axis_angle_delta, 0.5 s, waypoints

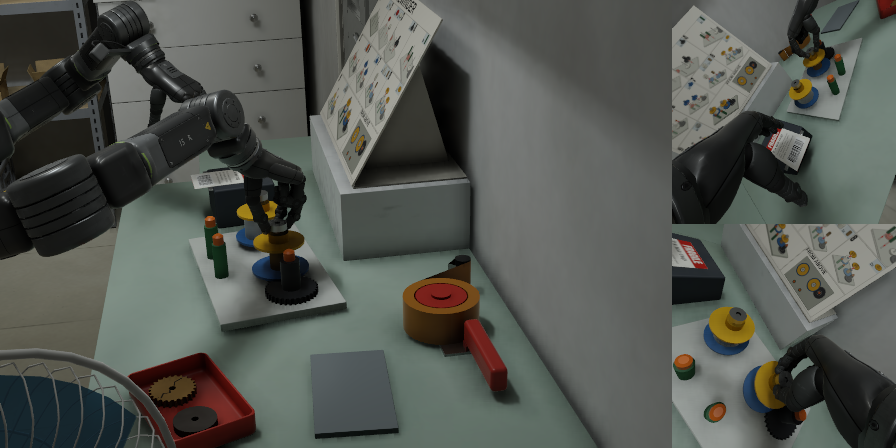R 581 -112 964, 0 0 -100, 87 49 0, 17, tips 13 29 124, 23 58 125, 7 65 125, -10 42 56, -22 42 51. L 454 196 1018, 0 0 -100, -81 58 0, 96, tips 15 13 123, 21 -106 124, 4 -106 126, -12 -107 122, -28 -104 102. Base. Camera 442 -1449 1537, 16 90 -40, 98 -19 -4

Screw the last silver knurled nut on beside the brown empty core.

right position: -0.6 -0.5 2.7; rotation: -0.02 0.06 -1.00 1.8; gripper: 2.0; thumb: 0.0 -0.2 0.0; index: 0.0 0.2 0.0; middle: 0.0 0.1 0.0; ring: 0.0 0.0 0.0; little: 0.0 0.0 0.0
left position: 0.0 0.0 0.0; thumb: 0.0 0.0 0.0; index: 0.0 0.0 0.0; middle: 0.0 0.0 0.0; ring: 0.0 0.0 0.0; little: 0.0 0.0 0.0
